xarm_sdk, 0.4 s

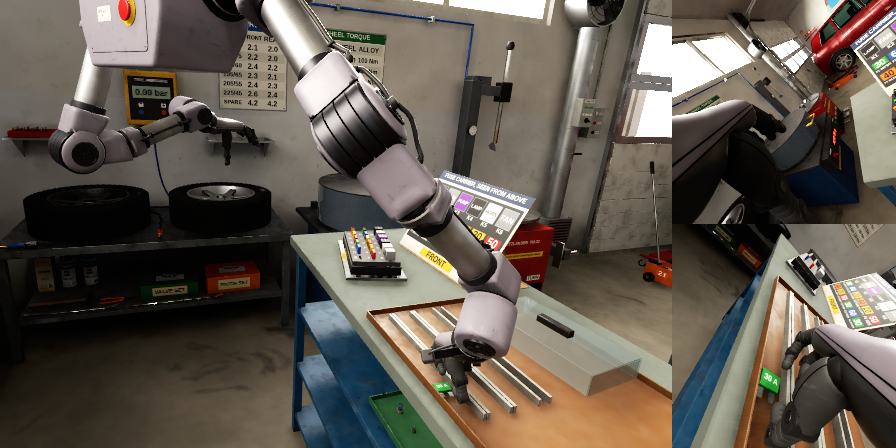R 191 -565 19, 16 -8 -98, 72 69 6, 25, tips 15 18 109, 23 75 110, 5 43 74, -11 40 66, -27 38 60. L 408 288 310, 47 8 -88, -88 10 -46, 96, tips 15 12 123, 26 -105 124, 5 -106 125, -16 -106 122, -40 -102 103. Base. Camera -458 -799 508, 75 60 -29, 64 -77 5
right.set_servo_cartesian([191.3, -565.4, 19.1, 176.3, 9.6, 133.4])
right.set_gripper_position(226)
right.move_thumb(15.4, 18.5, 108.7)
right.move_index(23.4, 74.6, 109.7)
right.move_middle(5.0, 43.3, 74.3)
right.move_ring(-11.3, 40.1, 66.2)
right.move_little(-27.1, 38.0, 59.7)
left.set_servo_cartesian([407.9, 288.1, 309.9, -152.1, 6.8, -92.9])
left.set_gripper_position(850)
left.move_thumb(15.0, 12.0, 123.1)
left.move_index(25.9, -105.4, 124.4)
left.move_middle(5.0, -106.2, 125.3)
left.move_ring(-16.1, -106.3, 121.7)
left.move_little(-39.7, -102.0, 103.2)
base.move(0.0, 0.0, 0.0)

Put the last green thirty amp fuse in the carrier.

right.set_servo_cartesian([191.6, -563.5, 1.7, 176.5, 9.6, 133.4])
right.move_thumb(15.3, 18.4, 108.9)
right.move_index(23.3, 74.6, 109.8)
right.move_middle(5.0, 43.3, 74.7)
right.move_ring(-11.3, 39.3, 66.2)
right.move_little(-27.0, 38.3, 59.4)
left.set_servo_cartesian([407.9, 288.0, 309.9, -152.1, 6.8, -93.0])
base.move(0.1, 0.2, 0.0)
